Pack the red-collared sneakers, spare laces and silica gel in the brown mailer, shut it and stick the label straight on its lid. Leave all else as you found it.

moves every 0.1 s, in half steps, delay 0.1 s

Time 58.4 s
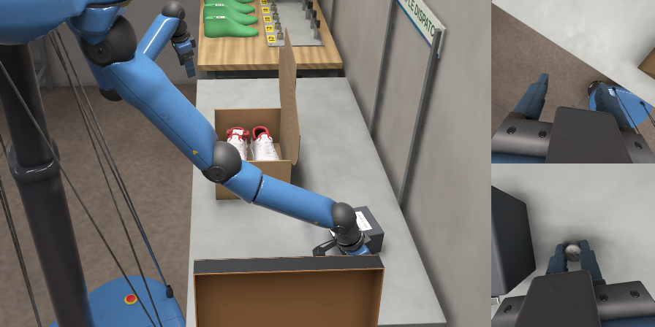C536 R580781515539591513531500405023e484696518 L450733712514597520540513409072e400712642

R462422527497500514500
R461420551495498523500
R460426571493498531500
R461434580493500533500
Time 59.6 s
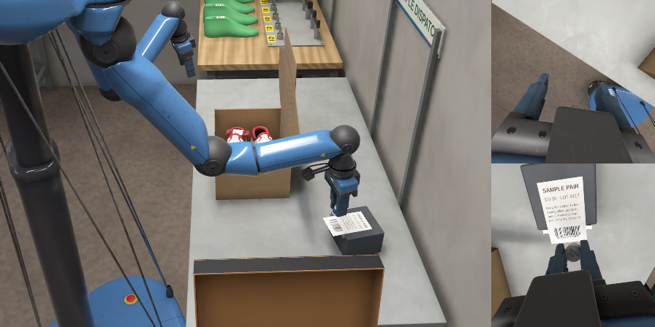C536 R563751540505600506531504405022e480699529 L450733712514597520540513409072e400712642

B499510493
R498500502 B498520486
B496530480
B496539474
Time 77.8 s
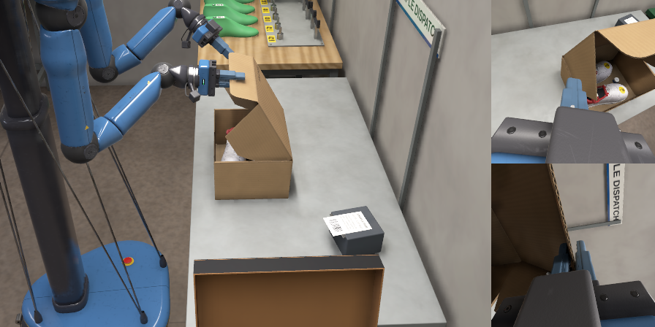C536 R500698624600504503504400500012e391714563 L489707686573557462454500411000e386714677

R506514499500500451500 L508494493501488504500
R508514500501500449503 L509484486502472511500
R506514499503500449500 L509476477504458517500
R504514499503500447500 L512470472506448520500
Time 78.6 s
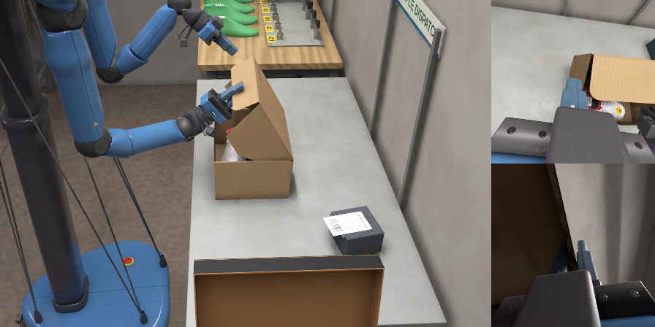C536 R501703624578437504437422497015e399714571 L493700676572569499499500400000e392714675

L505502393501498484500
L508510414501500484500
L515522448501502486500
R502500500500500500515 L525536479500502490500
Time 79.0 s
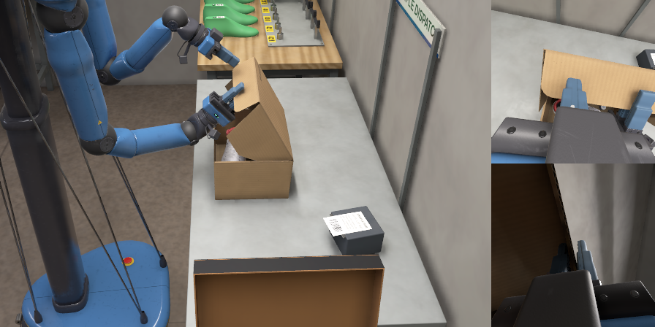C536 R501703624575434503434425497015e401714573 L495699654579562504505501400000e390714672

L523532497499500494500
L510516502499500496500
R500500500
hold
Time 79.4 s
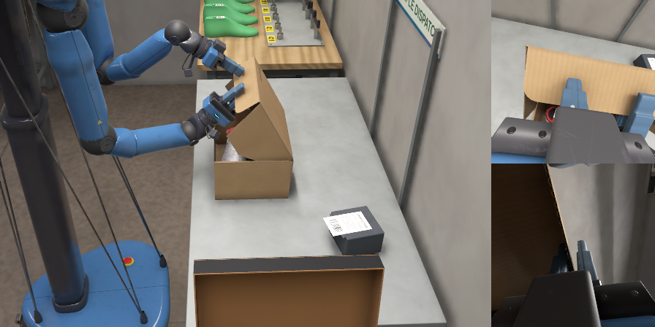C536 R502704624575434503434425497016e401714573 L498705651582557504505500400000e387714673

hold
hold
R485514501
R463534500
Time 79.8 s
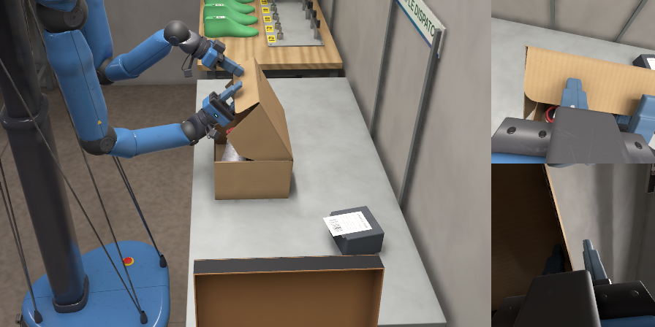C536 R501703624575434503434425497030e401714573 L498705651582557504504500400000e386714673

R450542495499500504500
R449538491499500512500
R456522485498502528500
R466504476499502545500
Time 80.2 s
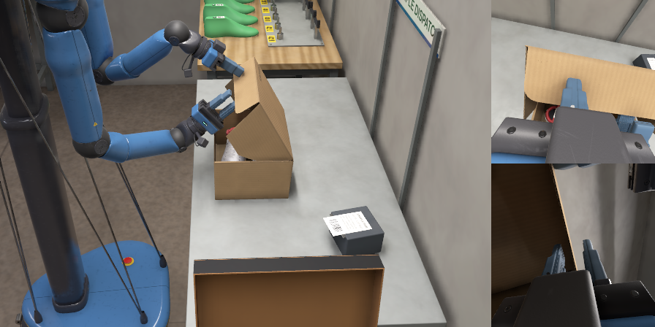C536 R492711623578437503437422497030e396714569 L498705651582557504504500400000e386714673

R471494471499500555470 L494508501500500498500
R473492474497498561500 L484522499501500494500
R476492477499500561500 L476532499500500492500
R489492485499500561500 L471536500500500490500
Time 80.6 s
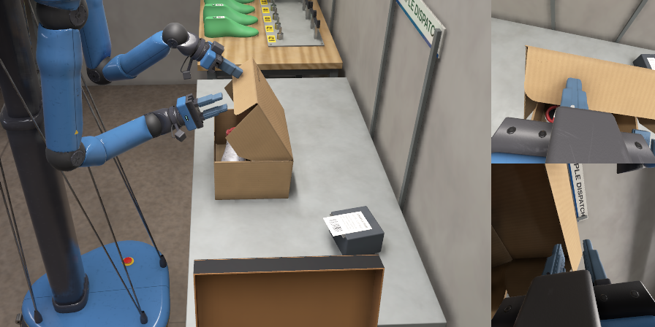C536 R485711617596472504472404499030e384712551 L496707651583555504505501400000e383714674

R500496492497500561500 L471538500501500486500
R504498493497500563500 L473542500501500484500
R503498495496500565500 L473544500500500480500
R498498498497498561500 L471544500501500476500
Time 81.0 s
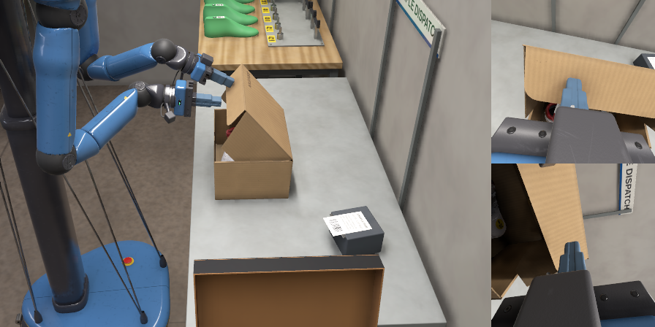C536 R483710614598518503518402500000e381711547 L490715651588547504505500400000e369713680

R498498500498498549500 L471548500502500474500
R498498500499500533500 L475548501502500474500
R500500500499500516500 L478544499501500476500
L484534499500502482500
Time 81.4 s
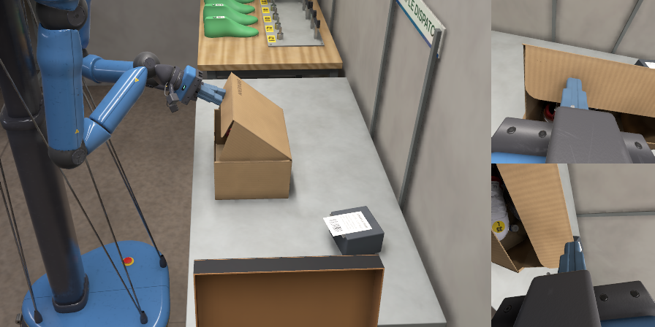C536 R483709614585552504552415502000e386713557 L484725651596529505505501400000e358710688

L493516496500502490500
hold
R500500500 L502500498
hold
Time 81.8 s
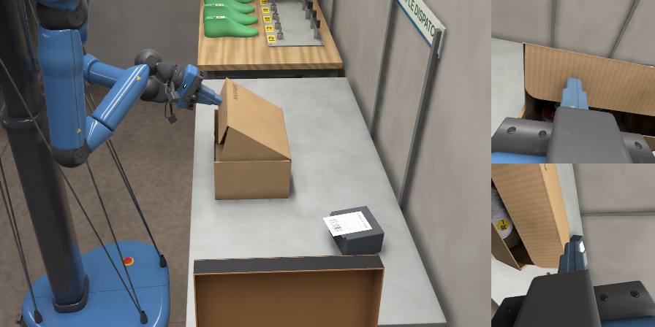C536 R483709614584554503554416502000e387713558 L481730651598520504504500400000e356709690

R510502500501500504500
R528508502499500514500
R544514505499500524500
R552522507499502533500
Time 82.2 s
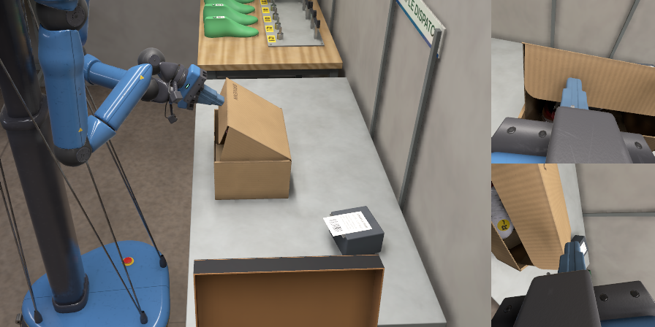C536 R486710614582558503558418502000e389714561 L481729651598520504504500400000e356709690

R544528505499502533500
R524532501498500526500
R500542500500500520500 L500510500501500496500
R474558498501500515500 L496532501501500484500
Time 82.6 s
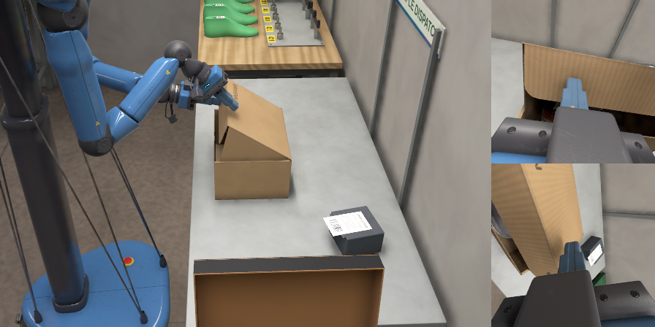C536 R494716615567575502575433502000e401714572 L482730651598520504504500400000e356709690

R462568498499500512500 L491554502501500478500
R465568499498500510500 L488566499501502478500
R474566498498500508500 L484552499499502484500
R482562500501500506500 L472524498500500492500
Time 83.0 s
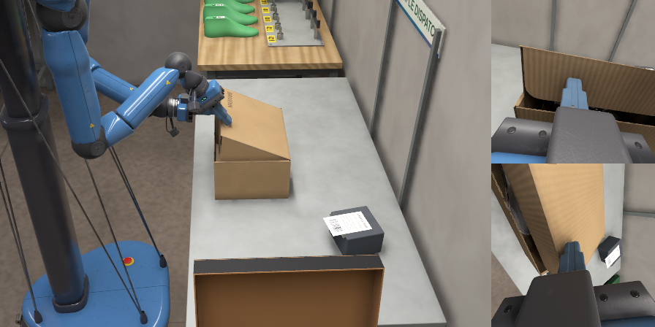C536 R488730615559581502581441503000e396714568 L480740651600507504504501400000e358710690

R486558499 L471504504499498504500
R490552498 L484498517497496522500
R494542499 L496498530497494534500
R496532501 L499498533498492538500
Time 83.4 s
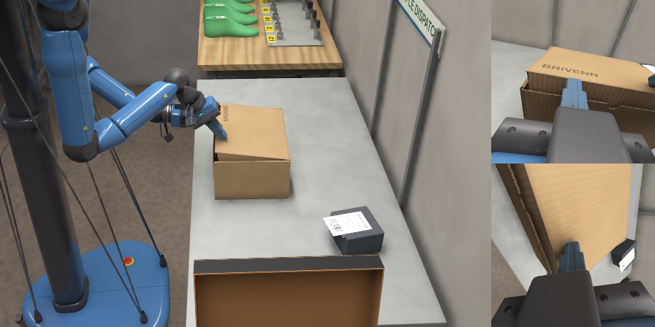C536 R485742614557582502582443502000e392714564 L475743652599511505505500400000e356708693

R498524502 L499498533498492538500
R500520500 L501498533498496538500
R500516500 L503498535498500538500
R500512500 L503496535498502538500
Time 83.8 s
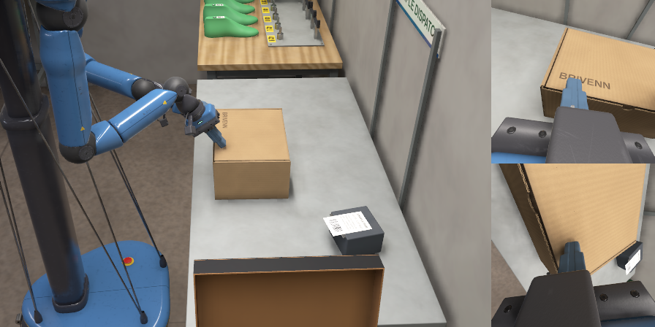C536 R484749615557582502582443502000e390714563 L475743660592539509510500401000e350707690

R500508500 L503496535499508533500
L508494539501518525500
L514490542502524519500
L515488544503528517500
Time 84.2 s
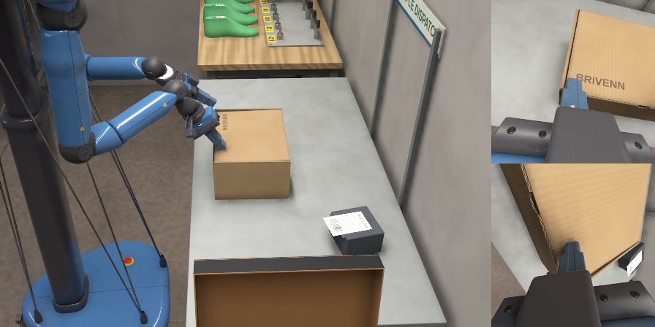C536 R484750615557582502582443502000e390714563 L476742669580560503503501400000e350708680

L518486551502534519500
L522484558502542519500
L521482556503542515500
L517484547501534513500
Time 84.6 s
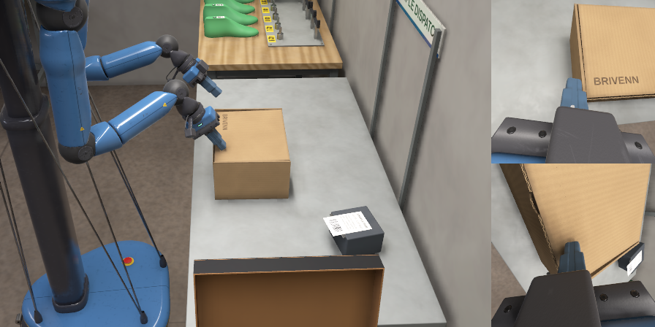C536 R484750615557582502582443502000e390714563 L480738680570570485478501403000e363712670

L510490531500522508500
hold
hold
L498500500502500500500
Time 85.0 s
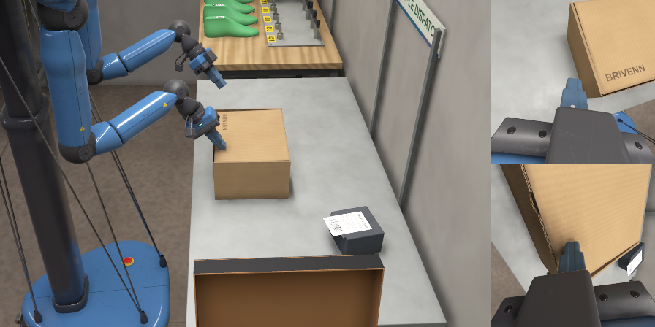C536 R484750615557582502582443503000e390714563 L482736687562574473461500408000e375714672

hold
hold
R498484500
R496458499500500500540
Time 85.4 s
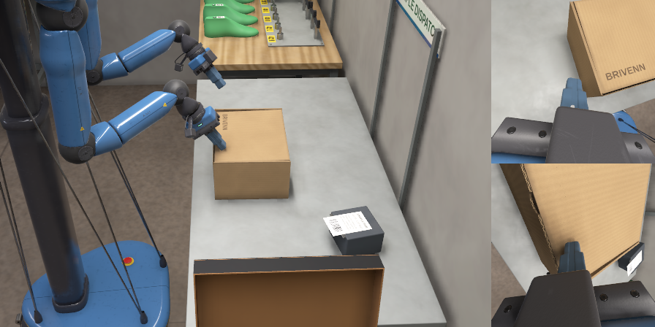C536 R484750615557582502582443503000e390714563 L482736687562574474461501408000e375714672

R504446489500498500540
R518452473500498498540
R541468453501496494540
R562484431500494492531
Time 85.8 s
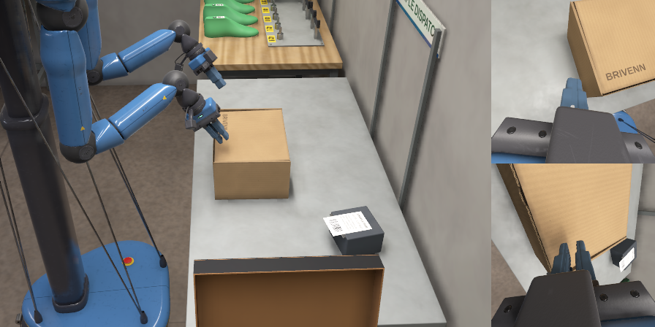C536 R486741612557582503582443503019e390714564 L482736687562574474461501408000e375714672

R577492416500494492500
R582492411502494490500
R583492409502492490500
R583490409500492490500
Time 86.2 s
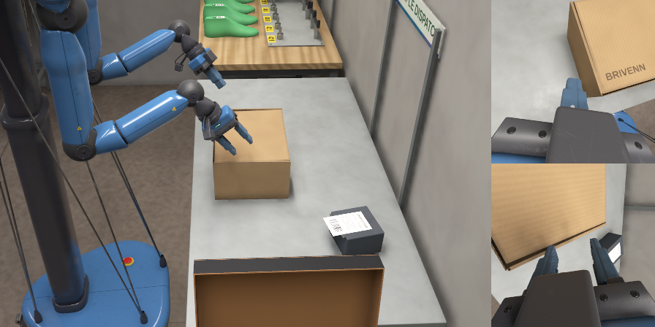C536 R501738595562578507578438506050e392714567 L482736687562574474461501408000e375714672

R582496411500492490500
R582506411501494488500
R580520411501494488500
R578532412500494490500
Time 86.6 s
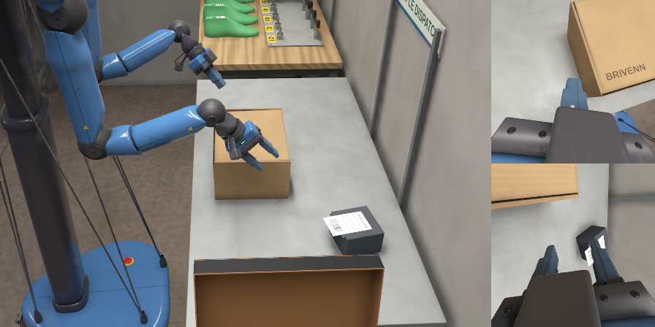C536 R520737575567573511572432510050e403714568 L482736687562574474461501408000e375714672

R575544416500494492500
R570554419502494492500
R568560422502494490500
R565560426500494490500
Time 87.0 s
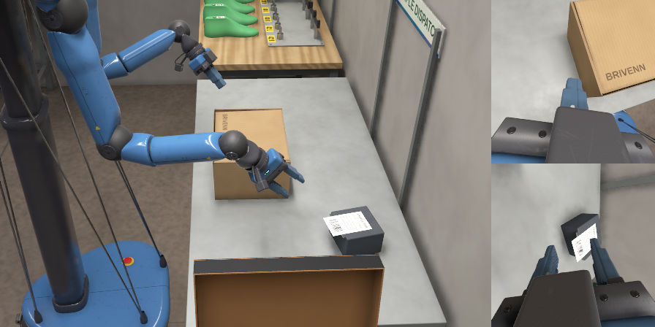C536 R536747556571568516567427513050e416712563 L482736687562574474461501408000e375714672

R555550436500494492500
R541538453501496496500
R524524472500498498500
hold
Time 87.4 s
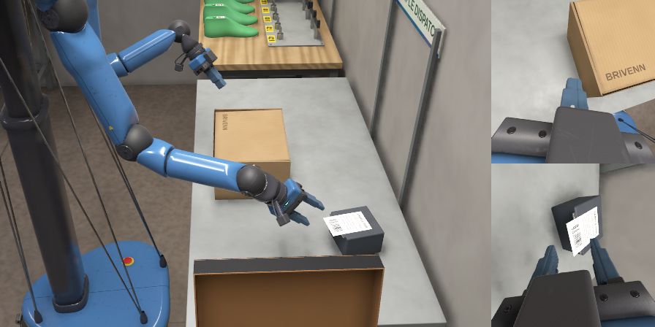C536 R548758542574564520562423516050e430707556 L482736687562574474461501408000e375714672

hold
hold
hold
hold
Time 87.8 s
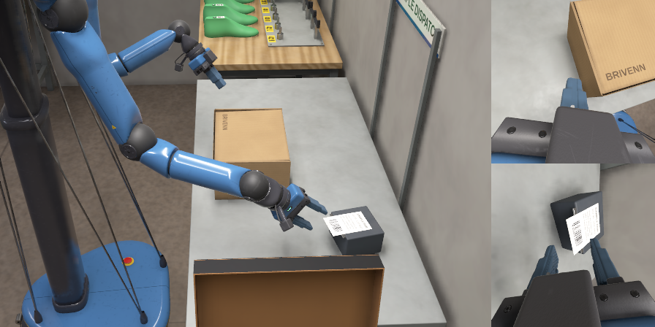C536 R549759541575563520561423516050e431706555 L482736687562574474461501408000e375714672

R524514503500500500492
R544526505
R545530508
R537528508
